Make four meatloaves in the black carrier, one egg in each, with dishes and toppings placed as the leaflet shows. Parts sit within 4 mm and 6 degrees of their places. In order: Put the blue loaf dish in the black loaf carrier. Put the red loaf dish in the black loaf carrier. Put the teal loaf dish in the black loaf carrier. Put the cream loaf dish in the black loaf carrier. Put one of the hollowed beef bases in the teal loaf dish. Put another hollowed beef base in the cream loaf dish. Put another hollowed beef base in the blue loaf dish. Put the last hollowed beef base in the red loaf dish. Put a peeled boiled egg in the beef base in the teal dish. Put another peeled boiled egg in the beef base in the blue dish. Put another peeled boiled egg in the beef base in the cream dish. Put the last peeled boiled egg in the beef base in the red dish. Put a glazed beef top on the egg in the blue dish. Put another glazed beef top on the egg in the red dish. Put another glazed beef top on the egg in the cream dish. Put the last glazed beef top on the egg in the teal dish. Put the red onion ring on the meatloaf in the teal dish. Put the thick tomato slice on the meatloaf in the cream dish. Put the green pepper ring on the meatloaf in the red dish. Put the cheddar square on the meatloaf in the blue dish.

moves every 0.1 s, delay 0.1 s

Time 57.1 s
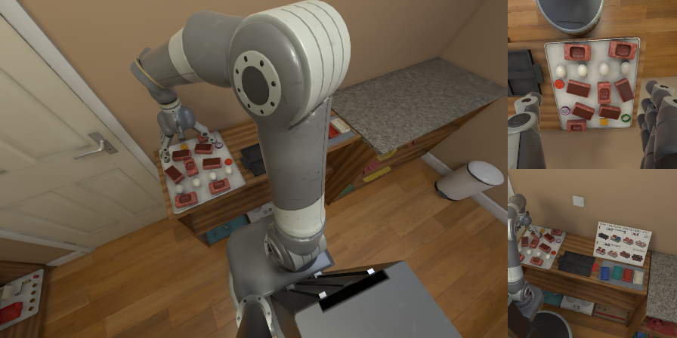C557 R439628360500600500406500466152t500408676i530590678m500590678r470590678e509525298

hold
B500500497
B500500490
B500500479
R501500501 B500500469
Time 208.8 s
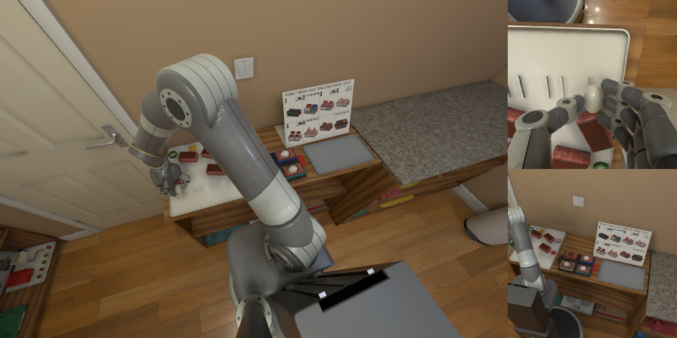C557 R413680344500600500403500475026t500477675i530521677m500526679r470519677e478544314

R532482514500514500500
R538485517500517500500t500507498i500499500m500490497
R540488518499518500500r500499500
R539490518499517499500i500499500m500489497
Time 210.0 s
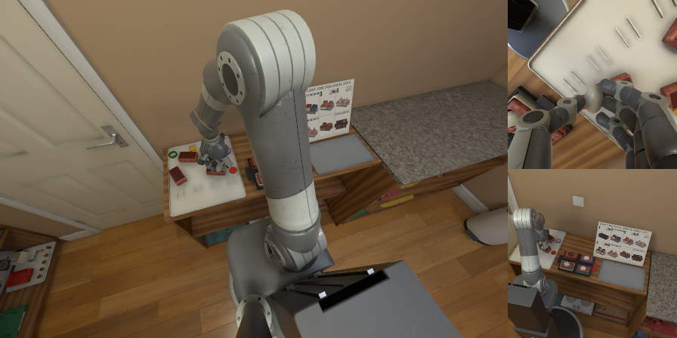C557 R461668365500600500413500548024t500478675i530519677m500525678r470517677e504530308

R539500517500518499500
R539501518500518499500
R539502518500517499500
R539502518500517500500
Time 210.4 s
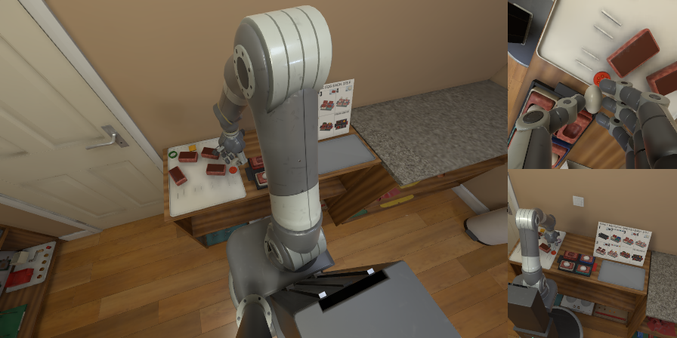C557 R481668373500600500431500573024t500478675i530519677m500525678r470517677e509529309

R538503517500517500500
R538505517500517499500
R536507516501516499500
R532507515501515500500
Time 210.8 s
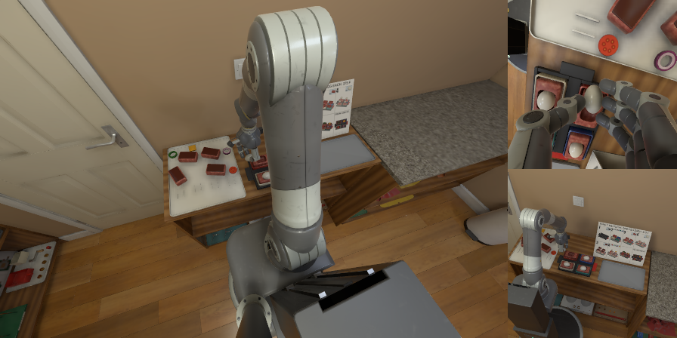C557 R498670381500600500453500588024t500478675i530519677m500525678r470517677e512530313

R527508512500512500500
R522510509500509500500
R515511506500507500500
R508509503501504499500
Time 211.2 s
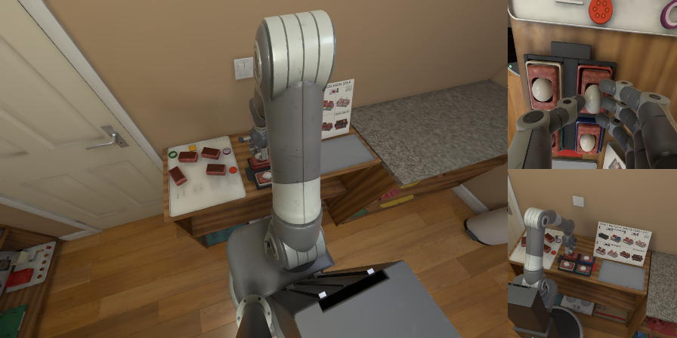C557 R509674386500600500469500595024t500478675i530519677m500525678r470517677e514532318

R503505502
R500501500500500500500
R500500500
hold
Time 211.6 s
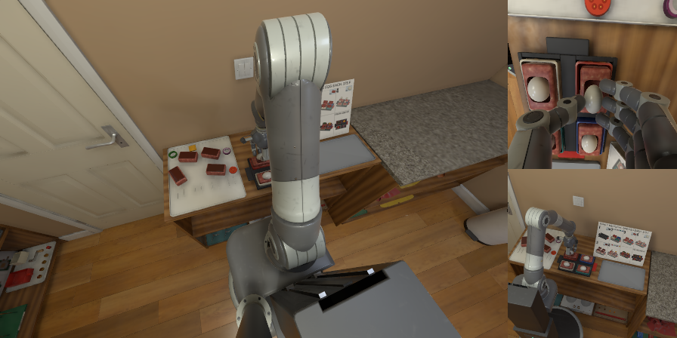C557 R511676386500600500472500596024t500478675i530519677m500525678r470517677e514534321

hold
R500503500
R500507501
R500511501
R500511500
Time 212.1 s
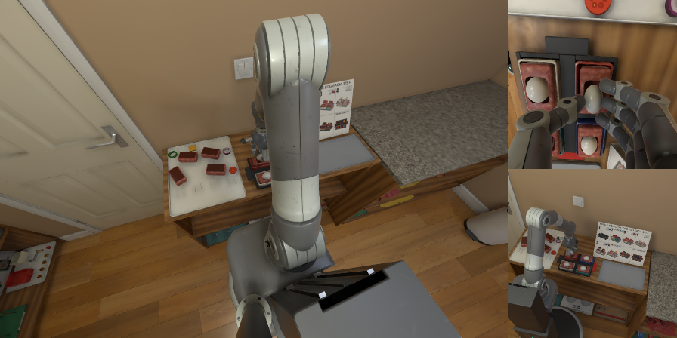C557 R511678387500600500471500596024t500478675i530519677m500525678r470517677e514534322

R500508500
R500505500501500499500
R500503500
R500501500500500500500
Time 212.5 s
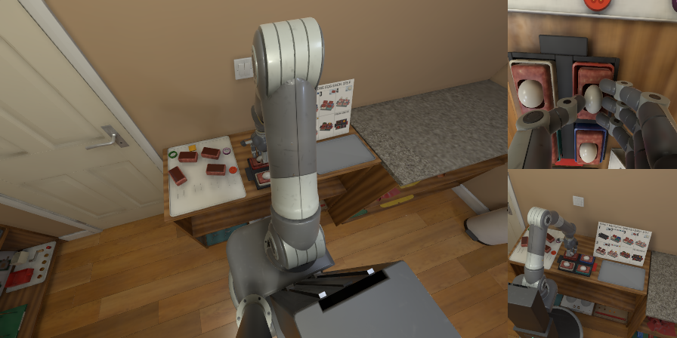C557 R510682387501600500471500596024t500478675i530519677m500525678r470517677e513536324

hold
hold
Rt500503499m500495499
R500500500500501500500t500501500m500500501
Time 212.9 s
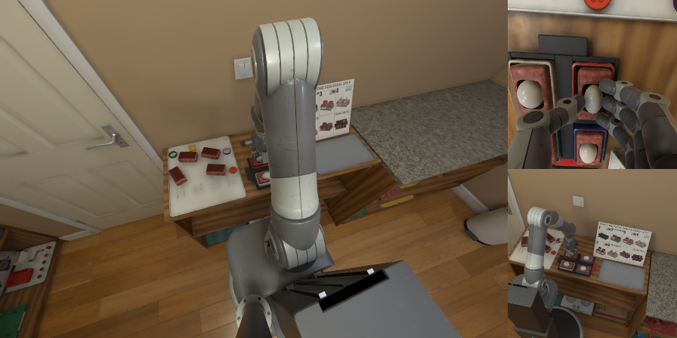C557 R511682387501600500471500596024t500478675i530519677m500525678r470517677e513536325

Rt500498500i500502500m500502500r500502500
hold
hold
hold
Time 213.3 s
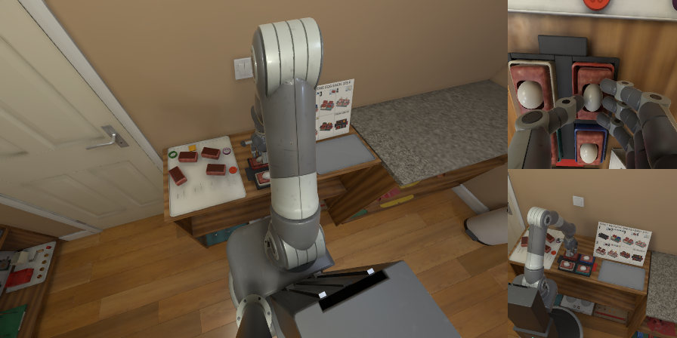C557 R511682387501600500472500596027t500476675i530520677m500526678r470519677e513536324

hold
Rt500496500i500504500m500505500r500504500
R500500500500501500500t500489500i500510501m500509500r500511501
Rt500488500i500510501m500510500r500512501
Rt500492501i500508501m500508500
Rt500497501m500501500r500505501
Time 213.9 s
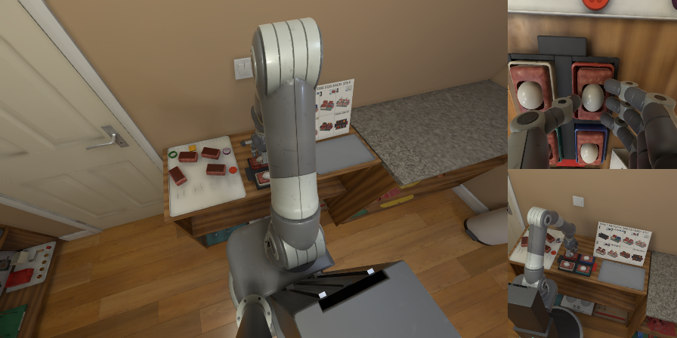C557 R511682387501600500473500596042t500468675i530528677m500533678r470527677e513536324

Rm500497500
hold
Ri500501500
R500499500t500496500i500505501m500503500r500505500
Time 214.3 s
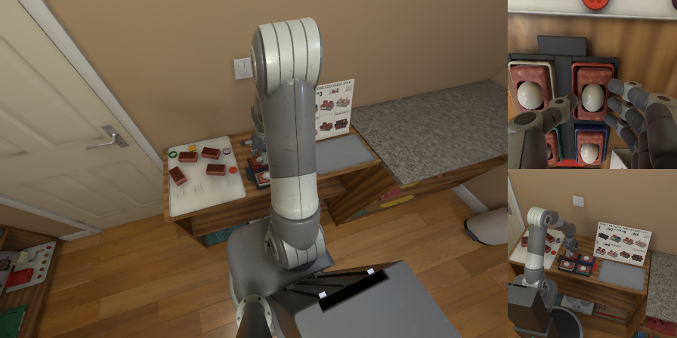C557 R511682387501600500473500596046t500465676i530531678m500534678r470532678e513536324

R500493500t500490500i500511501m500510500r500511500
R499487500500500501500i500511500
R490483500
R480482501500502500500
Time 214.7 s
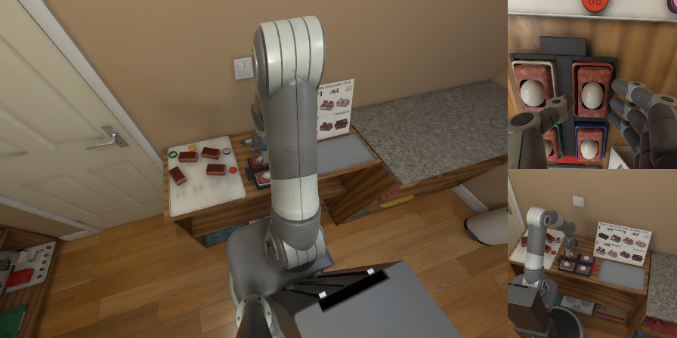C557 R510679387500600500473500596058t500459676i530540679m500540678r470540678e514535322

R468485503499503500500i500501500
R459489503499503500500
R453491504500503500500
R450493504500504500500
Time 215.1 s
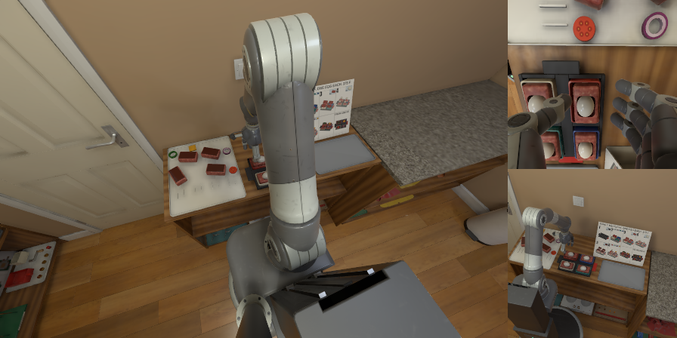C557 R497672388500600500477500597064t500455676i530543678m500543678r470543678e509534319

R449495504500504500500
R449497504500504500500e475509501
R449498504500504500500
R449499504500504501500
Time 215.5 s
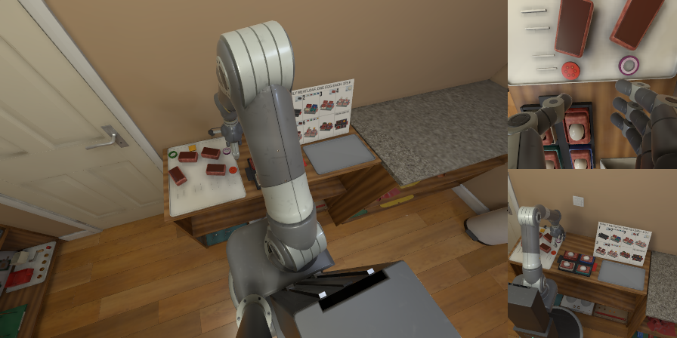C557 R474670390501600500483500599064t500455676i530543678m500543678r470543678e499536319

R450501504500504501500
R450502504501504500500
R449502504501504500500
R449503504500503501500
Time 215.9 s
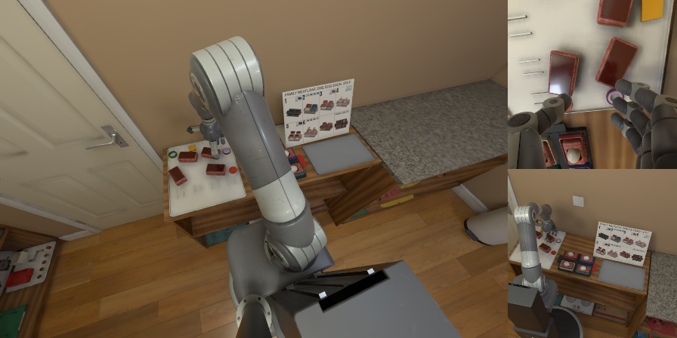C557 R452670392501600500489500599064t500455676i530543678m500543678r470543678e488542321

R450505504500503501500
R451507504501504501500
R453509503501504501500
R458510503500503501500
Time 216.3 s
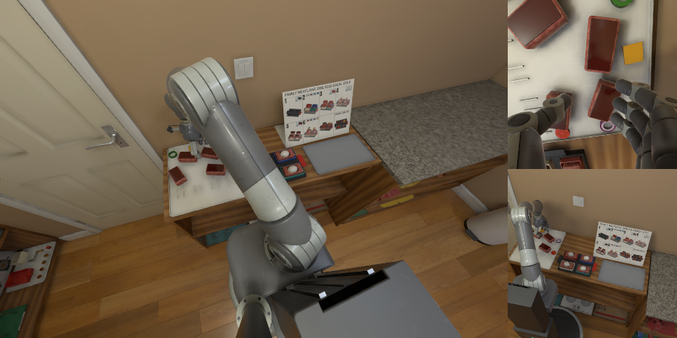C557 R429672394501600500495500600064t500455676i530543678m500543678r470543678e476552324

R466512504500502501500
R474513503501502501500
R485512501
R493510500
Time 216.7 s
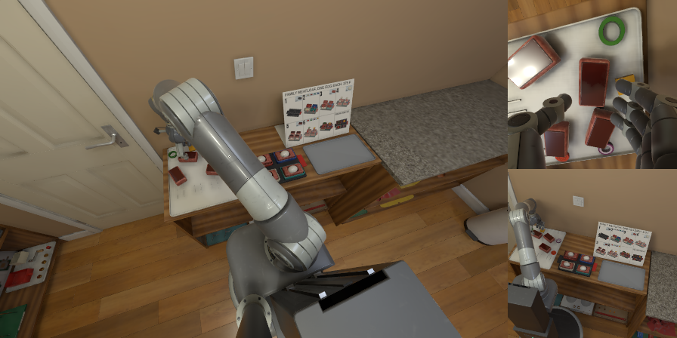C557 R413677395501600500500500600064t500455676i530543678m500543678r470543678e467562327

R498506500
R499502500500500500500
R500500500
hold
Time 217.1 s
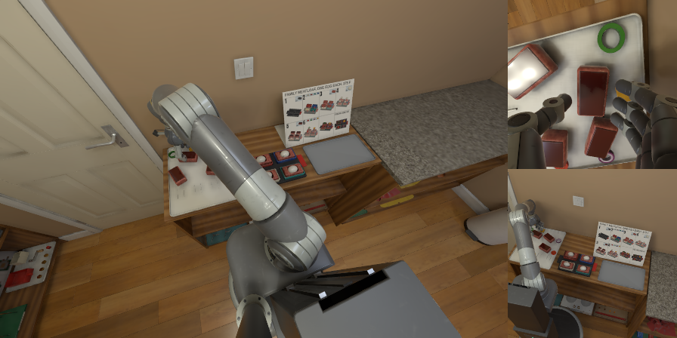C557 R411680395500600500500500600064t500455676i530543678m500543678r470543678e466564327

hold
hold
R500504500
R499510500
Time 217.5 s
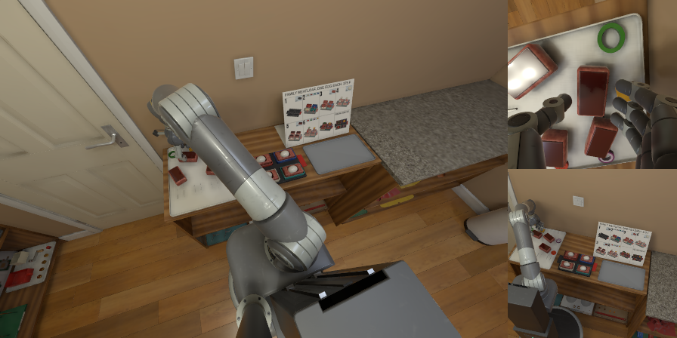C557 R411680395500600500500500600064t500455676i530543678m500543678r470543678e466564327

R499514500
R500515500
R500511500
R500507500
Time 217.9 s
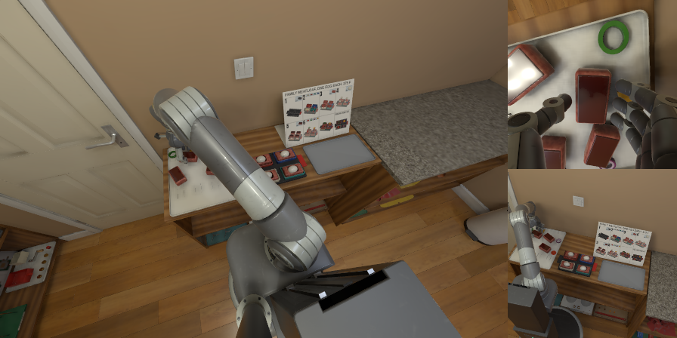C557 R411686395500600500500500600064t500455676i530543678m500543678r470543678e464567329

R500503500
hold
hold
Rt500505500i500496500m500496500r500496500
Ri500495500m500495500r500495500
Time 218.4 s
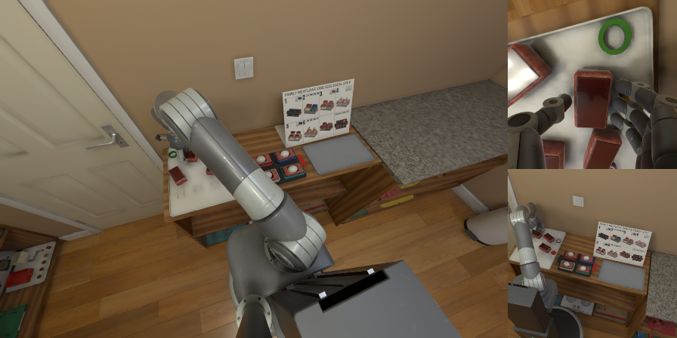C557 R411688395500600500500500600064t500455676i530543678m500543678r470543678e464568329

Rt500505500i500495500m500495500r500495500
Rt500506500i500495500m500495500r500495500
Rt500506500i500495500m500495500r500495500
Rt500501500i500495500m500495500r500495500
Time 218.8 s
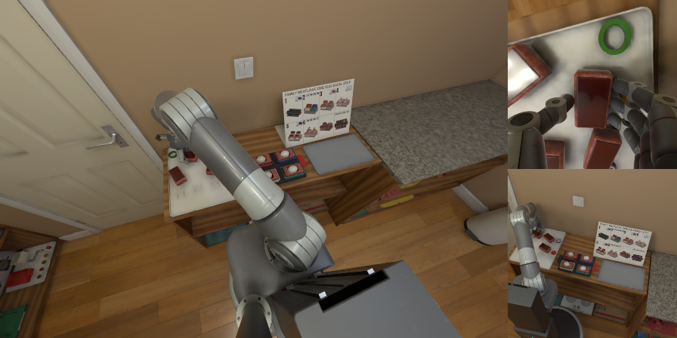C557 R411688395500600500500500600055t500460676i530538678m500538678r470538678e464568329

Rt500502500i500499500m500499500r500499500
Rt500505498i500499499m500498499r500498499
Rt500509498i500498499m500498499r500498499
Rt500510498i500497499m500497499r500497499
R500499500i500496499m500496499r500496499
R501494500m500495499
R501488500i500495499r500495499
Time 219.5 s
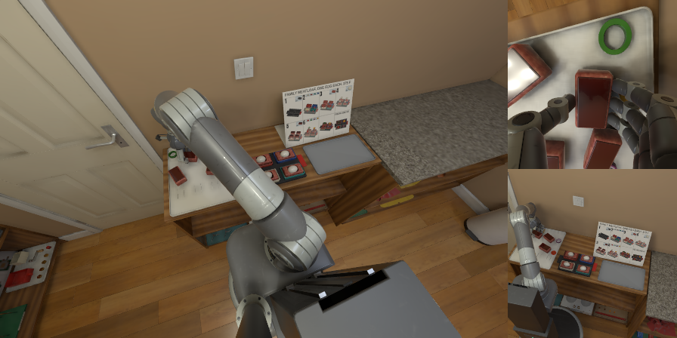C557 R411688395500600500500500600050t500463676i530536678m500536678r470536678e464568329

R503480500
R506474500
R517471500500499500500
R530472501500498500500
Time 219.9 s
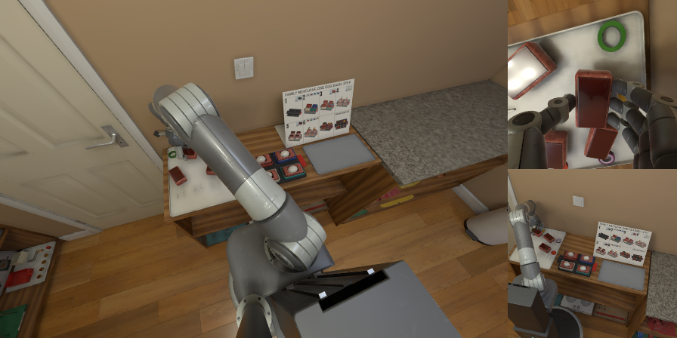C557 R412680395500600500500500600049t500463676i530536678m500536678r470536678e467563327

R541475501500498500500
R547479501499497500500
R551484501499497500500
R552487501499497499500
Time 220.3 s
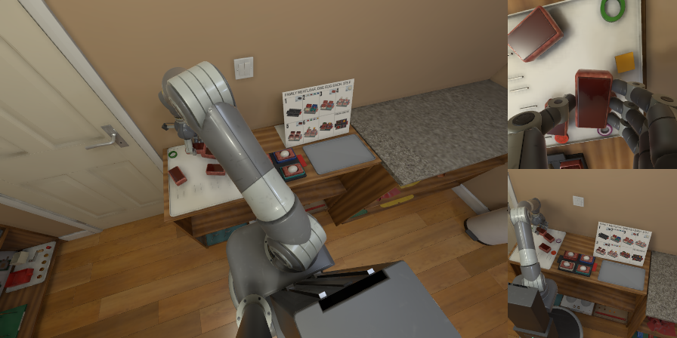C557 R429669396499600500496500600049t500463676i530536678m500536678r470536678e477551324

R553489500499496499500
R553491501500496499500
R554493501500497499500
R554494501499497499500
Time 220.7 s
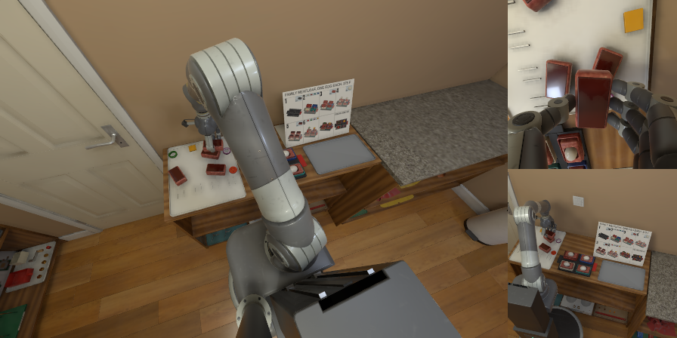C557 R453664396500600500490499600049t500463676i530536678m500536678r470536678e490541321

R554495501499497500500
R554496501500497500500
R554498501500497499500
R553499501500497499500
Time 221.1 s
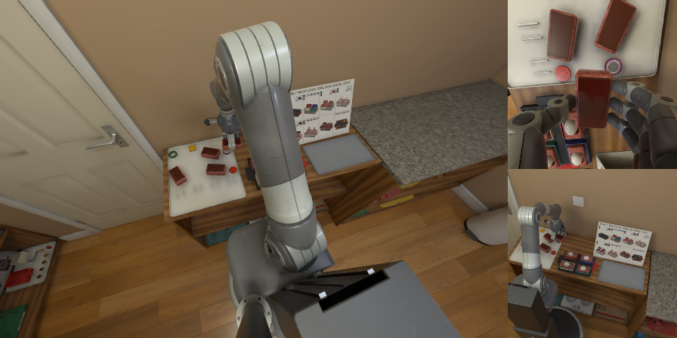C557 R477662396499600500485500599049t500463676i530536678m500536678r470536678e502536319

R553500501499497499500
R554500500499497499500
R554502500500496500500
R553503501500496500500
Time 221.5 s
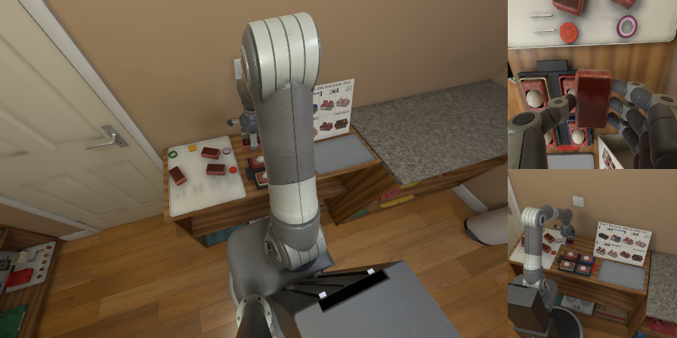C557 R498662396500600500481500598049t500463676i530536678m500536678r470536678e511533318

R553505501500497499500
R552507501500497499500
R548509501
R543510501500498500500
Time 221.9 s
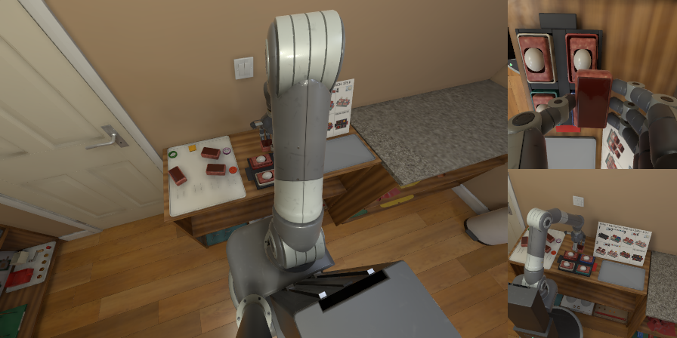C557 R524665396500600500475500597049t500463676i530536678m500536678r470536678e519533320

R535511500500497500500
R526512500
R516512500
R508511500
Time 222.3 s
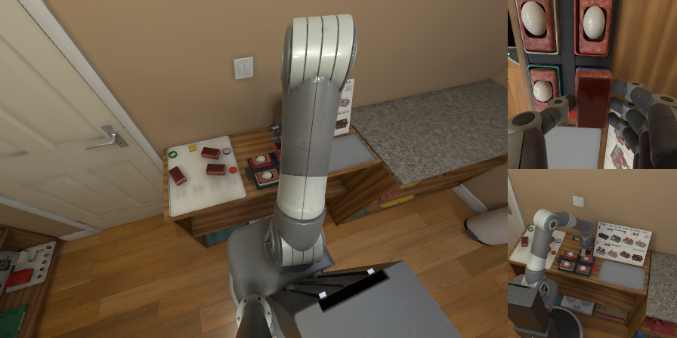C557 R539669396499600500472500596049t500463676i530536678m500536678r470536678e525535324

R503506500
hold
hold
hold
